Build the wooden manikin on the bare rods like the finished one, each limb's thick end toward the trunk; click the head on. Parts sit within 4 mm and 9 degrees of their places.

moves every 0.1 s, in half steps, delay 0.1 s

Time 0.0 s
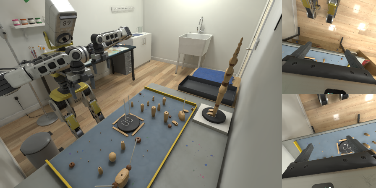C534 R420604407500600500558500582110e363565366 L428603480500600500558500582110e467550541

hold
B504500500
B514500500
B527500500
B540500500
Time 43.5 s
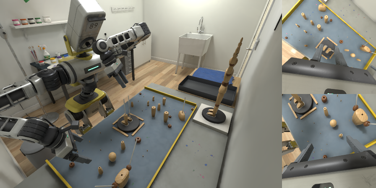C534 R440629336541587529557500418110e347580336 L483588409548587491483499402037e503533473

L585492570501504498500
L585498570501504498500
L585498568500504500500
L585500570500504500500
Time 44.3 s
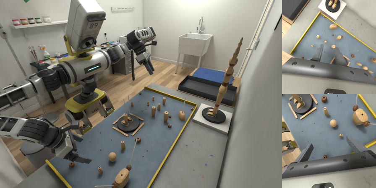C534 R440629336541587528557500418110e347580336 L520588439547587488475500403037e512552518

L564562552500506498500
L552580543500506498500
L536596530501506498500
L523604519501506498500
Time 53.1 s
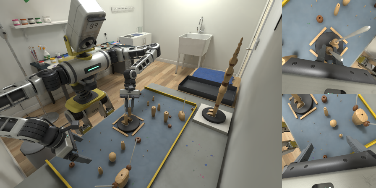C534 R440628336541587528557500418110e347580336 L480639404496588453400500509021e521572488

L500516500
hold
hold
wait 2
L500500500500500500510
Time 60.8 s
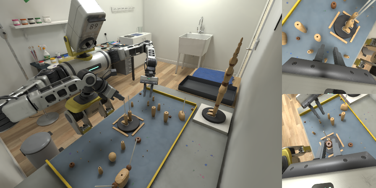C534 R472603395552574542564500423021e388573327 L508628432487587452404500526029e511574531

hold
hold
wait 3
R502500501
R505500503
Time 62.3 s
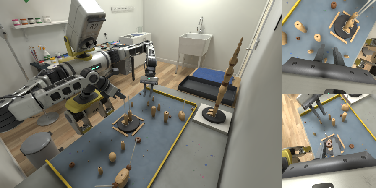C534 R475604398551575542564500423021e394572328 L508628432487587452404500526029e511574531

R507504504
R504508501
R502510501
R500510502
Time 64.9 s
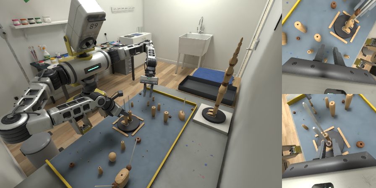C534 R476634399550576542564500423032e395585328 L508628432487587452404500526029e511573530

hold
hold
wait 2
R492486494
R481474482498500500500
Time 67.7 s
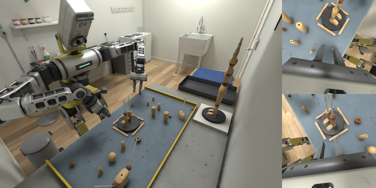C534 R453628391541586529557500418030e368579339 L491629444487587452403500526029e494573543

hold
hold
hold
R493504489500506500508 L515500502
R484510475500512500500 L534500506
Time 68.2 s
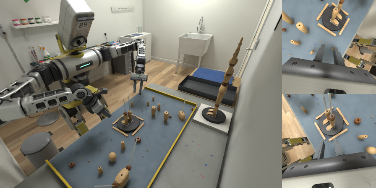C534 R453628391541586528557500418030e367579339 L491628444487587452404500526029e494573543

R471516460500520500500 L556500511
R465520449500526500500 L571500513
R458524440500530500500 L576500514
R453528435500534500500 L571500511
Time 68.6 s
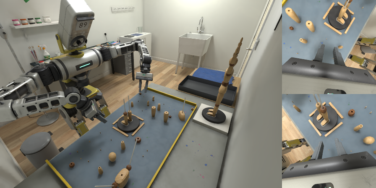C534 R446632381546586521542500409038e354581340 L504628447487586452403500526029e494574543

R453528433500536500500 L556500509
R453526433500534502500 L536500505
R453526433500534502500 L517502504
R453526433500534500500
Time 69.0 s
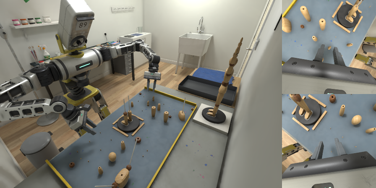C534 R436638366549587509517500402038e338582344 L515628449487586452404500526029e495574541

R451526434498534500500 L500500500
R450526432498534500500
R452528432500534500500
R453528433500534500500
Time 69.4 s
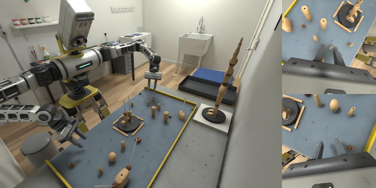C534 R425644352550586496491500400038e326581350 L515629449487587452404500526029e495574541

R456524441500532500500
R460520448500528500500
R472514462500520500500
R481510474500512502500
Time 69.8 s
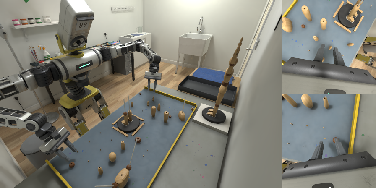C534 R416649339548586485469500405038e321580354 L515629449487587452403500526029e495574541

R491506488500506502500
R497502497498502500500
hold
R500500500500500500500
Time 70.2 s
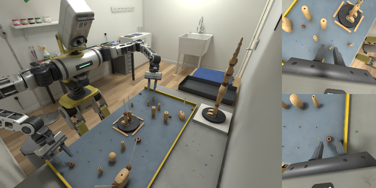C534 R414650337547587482465500406038e320579355 L515629449487587452403500526029e495574541

hold
hold
hold
hold
R512516497
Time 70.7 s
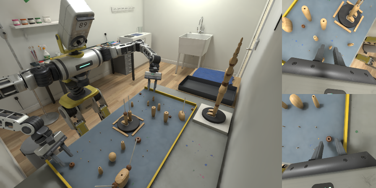C534 R414650337547587483465500406038e320579355 L515629449487587452403500526029e495574541

R521530493
R523536492
R517532494
R509518496
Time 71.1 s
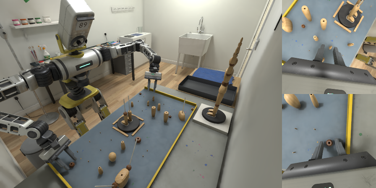C534 R418657335547587483465500406038e326582350 L515629449487587452403500526029e495574541

hold
R500500500
R500500500500500500462
hold
hold
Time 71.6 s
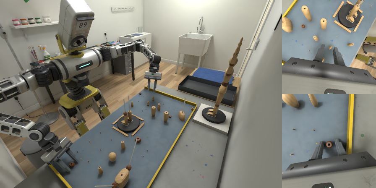C534 R419658335547587483465500406029e327582350 L515629449487587452403500526029e495574541

hold
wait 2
R500482502
R503462505500502500500
R514448523500512500500
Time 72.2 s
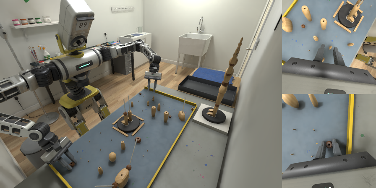C534 R419655335547587483465500406022e326581351 L515629449487587452403500526029e495574541

R528442545500522500500
R538440561500528500500
R542440570500532500500e564500466 Le498500500
R543442572500532500500e587496460
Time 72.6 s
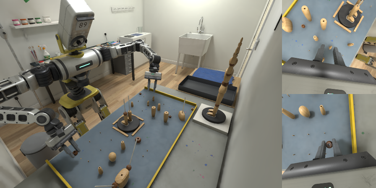C534 R425642346543587475450500414022e334582346 L515629449487587452403500526029e495574541

R543442572500534500500e607490459
R543442572500534500500
R543440572500534500500
R543442574500534500500
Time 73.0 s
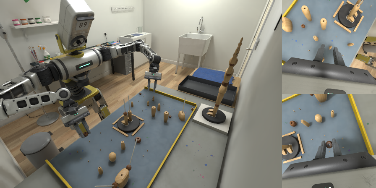C534 R435629362536586464430500429022e361579339 L515629449487587452403500526029e495574541

R543442572500534500500e651464510
R543442574502534500500e644444530
R545444575502534500500e631420548 Le498492500
R551448574500534502500e618402568
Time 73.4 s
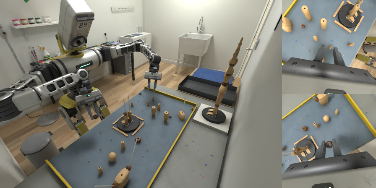C534 R444616378526586457414500449022e392566344 L515629449487587452403500526029e495574541

R555454571500536500500e598400581 L500500500
R561460571500536500500e583406593
R567466570502536500500e573416603
R574474566502536500500e568440607
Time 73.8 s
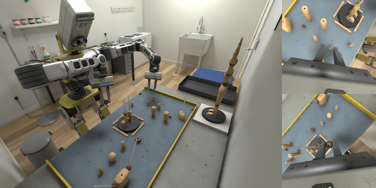C534 R457606394512586451403499475022e412546365 L515629449487587452403500526029e495574541

R579482561500534498500e562462608
R578492551500532498500e557490597
R572498542500528498500e553514580
R555504530502520500500e541522556
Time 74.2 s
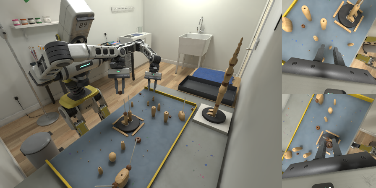C534 R474603406499586450400500501022e425542386 L515629449487587452403500526029e495574541

R537506518502512500500
R518504506
hold
R500500500500500498500
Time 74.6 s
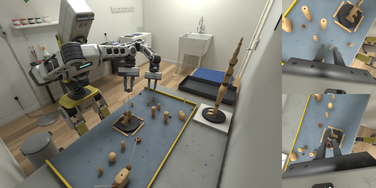C534 R481604410495587450400500509022e428545391 L515629449487587452403500526029e495574541

R500500500
hold
hold
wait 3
R501500496
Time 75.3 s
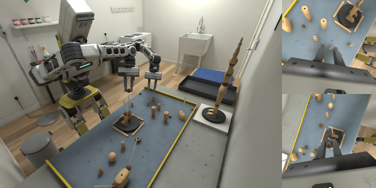C534 R481604409496587450400501509022e428545391 L515629449487587452403500526029e495574541

R500502492500500502500
R500502490
R500502490
R500502490
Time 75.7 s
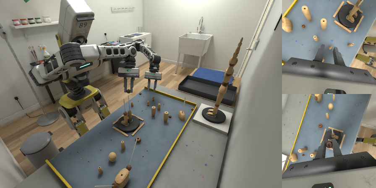C534 R481604407495587450400500509022e428545390 L515629449487587452403500526029e495574541

R500502490
R500500490
R500500490
R500502490
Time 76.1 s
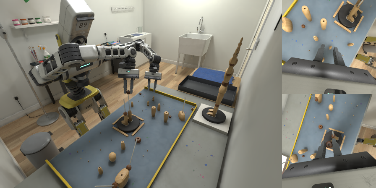C534 R481604405495587450400500509022e428545388 L515629449487587452403500526029e495574541

R500504492
R500506494
R499508496
R500510498
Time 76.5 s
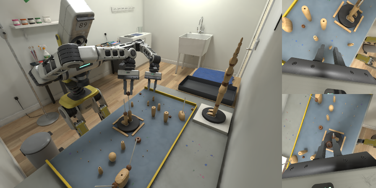C534 R480605404495587450400500509022e427545387 L515629449487587452403500526029e495574541

R500510500
R500510502
R500510502
R500506500
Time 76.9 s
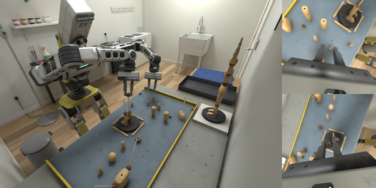C534 R480608404495587450400500509022e428546387 L515629449487587452403500526029e495574541

R500502500
hold
hold
R500518500500500502508
R500538500
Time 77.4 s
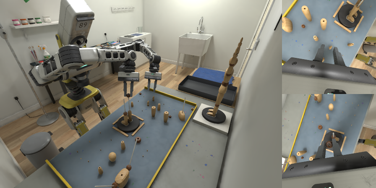C534 R480609404495587451400499509022e428547387 L515628449487587452403500526029e495574541

R500560500
R500576500
R500584500
R500580500
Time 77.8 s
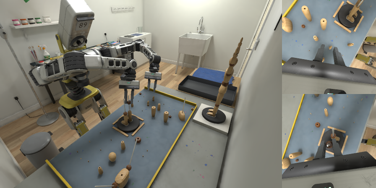C534 R480625404494587450400499509022e432555386 L515629449487587452403500526029e495574541

R500560500
R500538500
R500518502
R500506500
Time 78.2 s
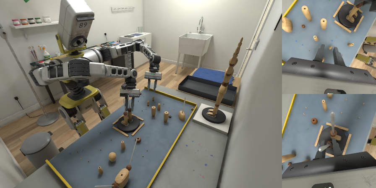C534 R480634404494587450400499509022e433560387 L515629449487587452403500526029e495574541

hold
hold
R500500500500500500510
R500500500500500500508
hold
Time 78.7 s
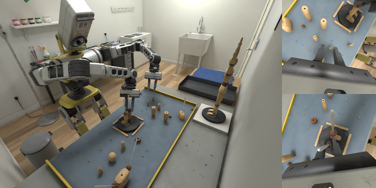C534 R480634404495587451400499509032e433560387 L515629449487587452403500526029e495574541

hold
hold
hold
R502484510 L502506483504502499515
R499466521 L505512464508504498500
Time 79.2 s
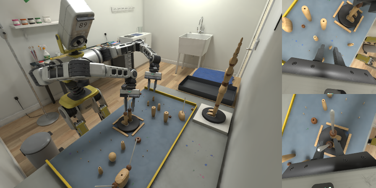C534 R481633405495587451400499509030e433559387 L515629447487587453404500527031e496573540

R484456537500494500500 L508520440511506495500
R465456552500488500500 L510524423513508495500
R440472558500480500500 L510526417515508494500
R423492554500474500500 L511524421513506495500
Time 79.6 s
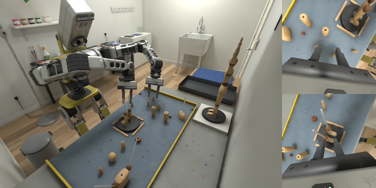C534 R473625415499587450400499500030e432552389 L518634432487592462405500532044e503572520

R419502522500468500500 L507520438510506498500
R424504484500464500500 L504512460508504498500
R441506445500464500500 L501506481
R456506414500466500500
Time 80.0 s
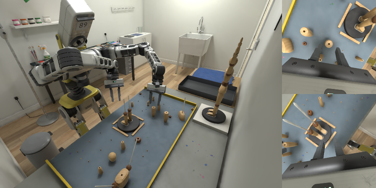C534 R457625413513586451404500474030e424547380 L519637422488594468406499535044e505572507

R467508401500468502500
R474508397500470502500
R484506395500472500500e405500414
R496506394500470500500e399506424
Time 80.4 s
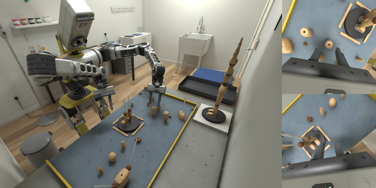C534 R452627390524587456412500452030e406546359 L519637422488594468406500535044e505572508

R511506394500470500500e401516434
R523506395500468500500e408522446
R539504402498468500500
R554502408498468500500 L500500500
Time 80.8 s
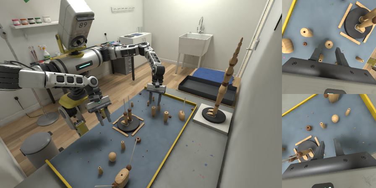C534 R457628368534587463426500432030e386551347 L518637422488594468406500535044e505572508

R563502423500470500500
R565500439500474498500e501512496
R553498458500482498500
R537498474500488500500
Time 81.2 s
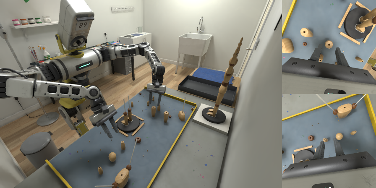C534 R469628353540587470440500420030e385554345 L519637422488594468406500535044e505572508

R520500489
hold
hold
hold
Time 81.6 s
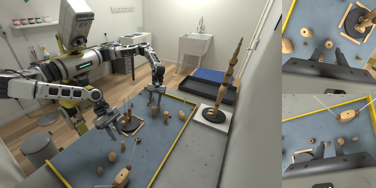C534 R472628352541587472442500418030e386555346 L519637422488594468406500535044e505572508

L499510496
L498524490
L497536486
L497540486
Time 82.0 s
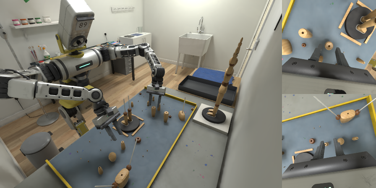C534 R472628352541587471442500418030e386555346 L518641420488594468406500535044e505574505

L495534489e501508485
L496522493
R500500500 L499510496
hold
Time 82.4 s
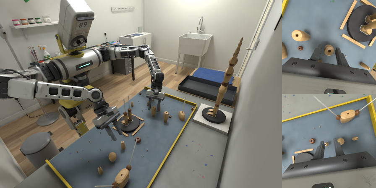C534 R472628352541587471442500418030e386555346 L517647419488594468406500535044e505576503

hold
L500500500500500498460
L500500500500500498460
L500500500500500500472
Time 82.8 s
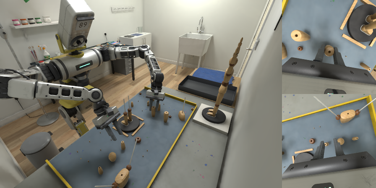C534 R472628352541587471442500418030e386555346 L517647419489594468406501535027e505576503

hold
hold
hold
L500480500
L498458499
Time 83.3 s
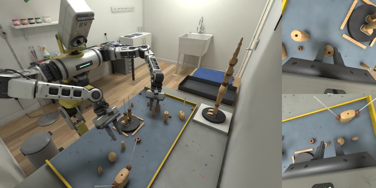C534 R472628352541587471442500418030e386555346 L517645419488594468406500535027e505575503

L484434496
L469418491
L452412487
L438414484
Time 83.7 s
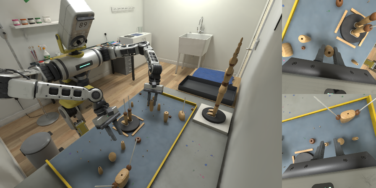C534 R472628352541587471442500418030e386555346 L511629417489594468406501535027e504567505

L432414482e489450490
L430416482e487448489
L431416480e486454487
L434416481e484454483
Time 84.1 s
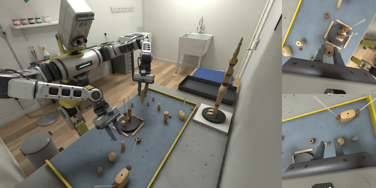C534 R472628352541587471442500418030e386555346 L496610413489594468406501535027e501556503

L436422483e483456482
L442430483e483460482
L456446488
L471464493
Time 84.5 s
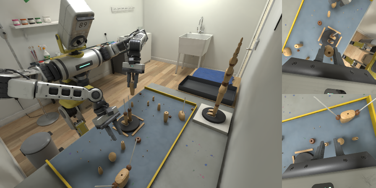C534 R472628352541587471442500418030e386555346 L483595410489594468406501535027e498548499

L487484497
hold
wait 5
L500500498
L499500494
